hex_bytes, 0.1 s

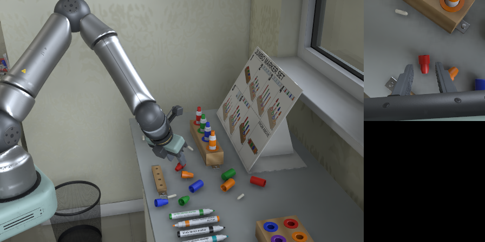R -33 717 1145, 30 87 41, 81 0 -59, 36. Base. Camera 763, -1 46 89, 100 2 0

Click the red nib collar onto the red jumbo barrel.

8007FF826800800800AB7800800800
